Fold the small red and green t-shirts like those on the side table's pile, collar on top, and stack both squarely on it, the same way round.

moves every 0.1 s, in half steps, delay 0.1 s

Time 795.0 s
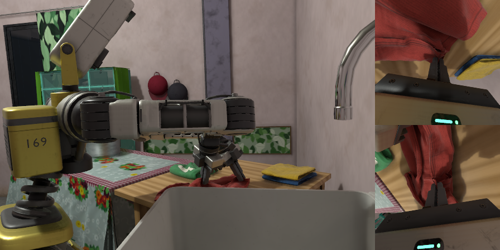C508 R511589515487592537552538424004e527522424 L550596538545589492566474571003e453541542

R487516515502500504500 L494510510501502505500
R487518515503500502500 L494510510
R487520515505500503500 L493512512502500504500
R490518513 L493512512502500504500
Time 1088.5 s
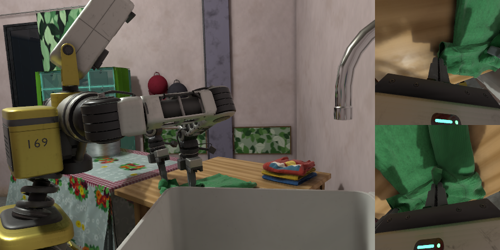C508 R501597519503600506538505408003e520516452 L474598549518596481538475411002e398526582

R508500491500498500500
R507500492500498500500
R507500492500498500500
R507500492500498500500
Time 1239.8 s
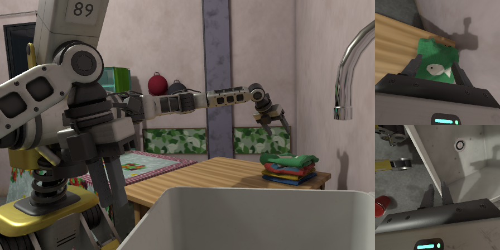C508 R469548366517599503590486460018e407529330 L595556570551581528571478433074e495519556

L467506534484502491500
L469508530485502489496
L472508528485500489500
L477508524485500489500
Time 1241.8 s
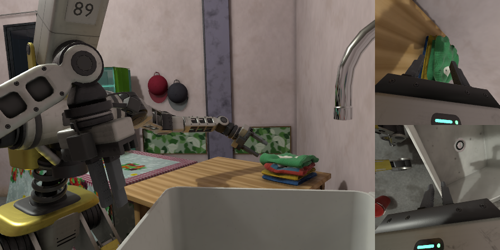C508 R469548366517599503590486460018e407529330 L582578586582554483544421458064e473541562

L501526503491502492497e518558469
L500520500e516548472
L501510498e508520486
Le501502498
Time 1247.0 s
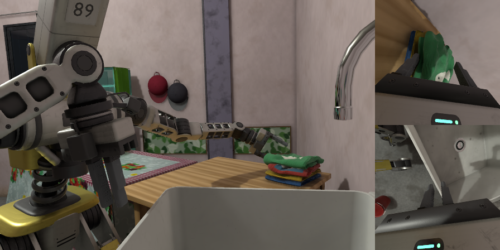C508 R469548366517599503590486460018e407529330 L600580576585549479539416463088e491545553

L500486500
L500486500
L500488500
L501488498
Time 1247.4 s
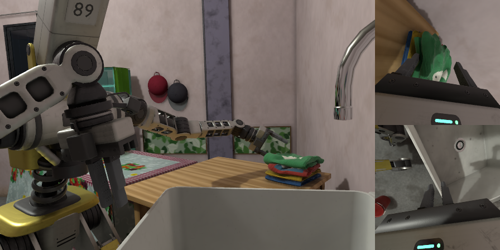C508 R469548366517599503590486460018e407529330 L600577576585549479539416463088e490544554

L501486498
L502486501
L500488500
L500494500
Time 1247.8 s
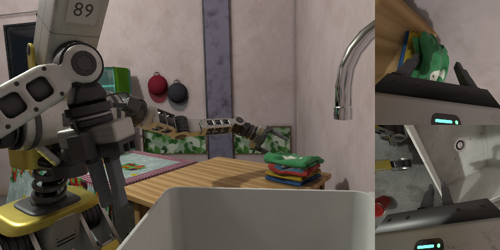C508 R469548366517599503590486460018e407529330 L601574575585549479539416463088e490543554

L500498500
hold
hold
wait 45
L495510504500500500492
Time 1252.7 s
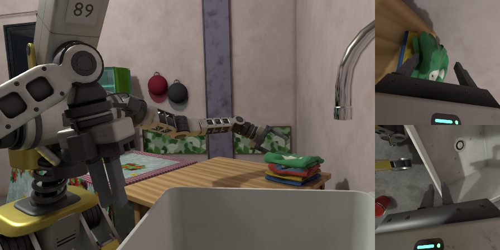C508 R469548366517599503590486460018e407529330 L601574575585549479539416463088e490543555

L491520508
L493520508498500499492
L498510503
L497506501500500500492
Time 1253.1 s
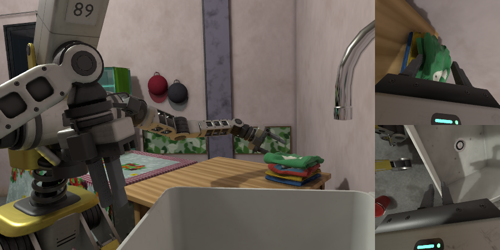C508 R469548366517599503590486460018e407529330 L599577577585549479539416463072e489544554

L497506501
L499504502500500500492
L500504500
L500504500500500500492
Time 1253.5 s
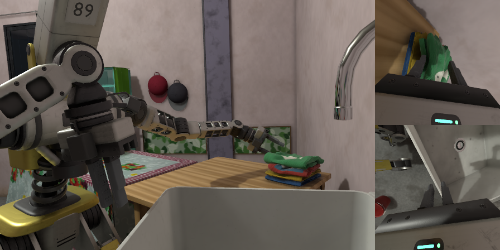C508 R469548366517599503590486460018e407529330 L599578577585549479539416463056e489545554

L500504500
L499506502500500500492
L496508502
L496508502500500500492
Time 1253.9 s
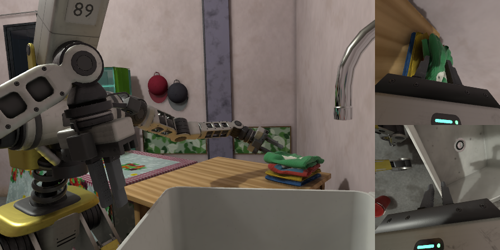C508 R469548366517599503590486460018e407529330 L599579577585549479539416463040e490545554

L496506502
L499502502500500500492
L499500502
L500500500500500500492
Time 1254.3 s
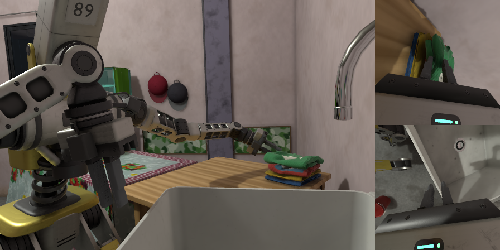C508 R469548366517599503590486460018e407529330 L598580578585549479539416463024e489546553

hold
L500500500500500500493
hold
L500500500500500500497
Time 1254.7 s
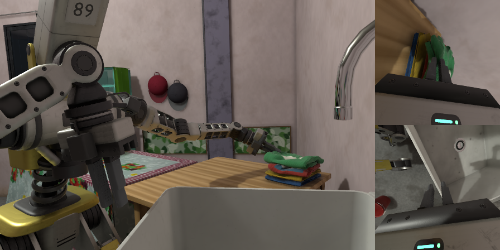C508 R469548366517599503590486460018e407529330 L598580578585549479539416463008e489546553

hold
L500500500500500500497
hold
hold
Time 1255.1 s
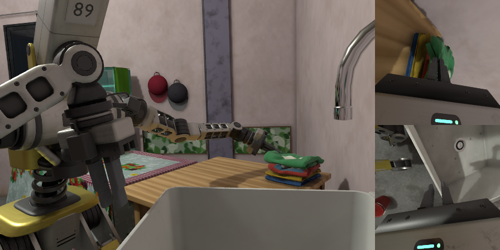C508 R469548366517599503590486460018e407529330 L598580578585549479539416463004e489546553

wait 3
L498496503
L494494506
L493492505
L494492506
L495492504
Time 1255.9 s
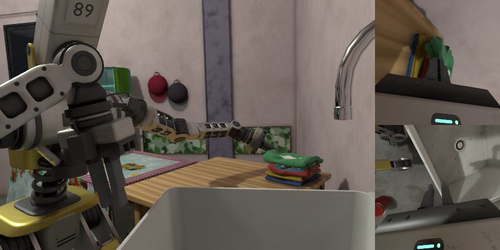C508 R469548366517599503590486460018e407529330 L597579579585549479539416463004e488546554

L495490504
L496490502
L499490502
L500490500
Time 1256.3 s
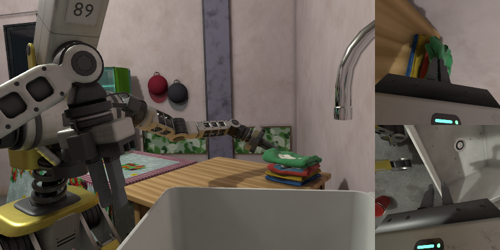C508 R469548366517599503590486460018e407529330 L596577579585549479539416463004e487545555

L500490500
L500490500498500499500
L500488500498500496500e495492504
L500488500e495494504
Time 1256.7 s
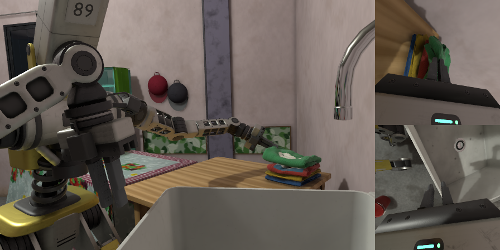C508 R469548366517599503590486460018e407529330 L596575579585548479539415463004e487544556

L500488500
L501488498498500499500
L504486498
L504486498498500499500
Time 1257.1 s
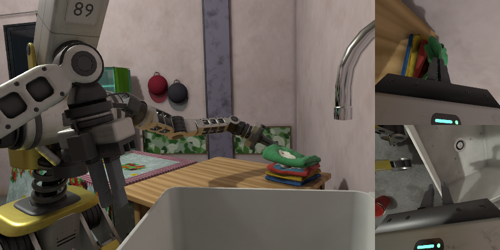C508 R469548366517599503590486460018e407529330 L596572579586547478538415464004e486543556

L504486498497500498500
L502484497
L505484496499500497500
hold
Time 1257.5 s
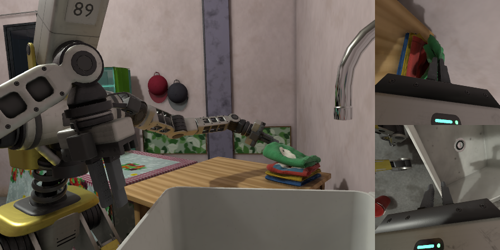C508 R469548366517599503590486460018e407529330 L597569579586546477537414466004e486542557

hold
hold
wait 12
L497506501
L496512502
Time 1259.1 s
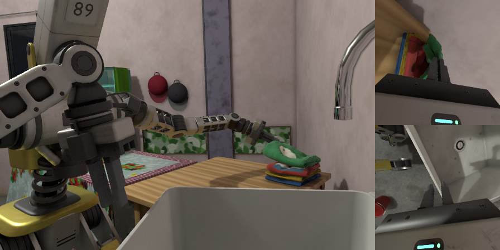C508 R469548366517599503590486460018e407529330 L598568578586545477536413466004e486542557

L496516502
L496516502502500501500
L496516502
L498516503501500503500
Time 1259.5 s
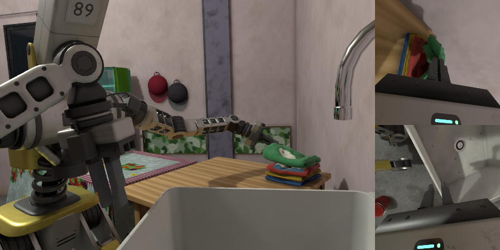C508 R469548366517599503590486460018e407529330 L597571579586545478536414465004e486543556

L498516503
L498516503
L496518502
L497518501
